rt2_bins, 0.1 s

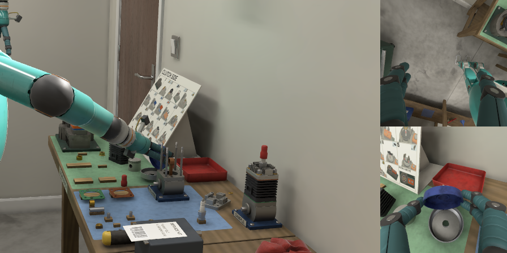R 476 -389 68, 85 14 -50, 17 -99 1, 68, tips 0 -44 146, 12 41 146, -12 41 147. L 309 407 303, 0 0 -100, 0 -100 0, 126, tips 0 75 145, 12 -74 147, -12 -74 147. Base. Camera -516 -1712 544, 63 75 -22, 77 -63 6

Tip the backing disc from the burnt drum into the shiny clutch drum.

0 129 128 128 128 128 128 146 128 128 128 128 128 128 128 128 128 128 128 128 128 128 128 0 128 128 128 128 128 128 128 128 128 128 128 128
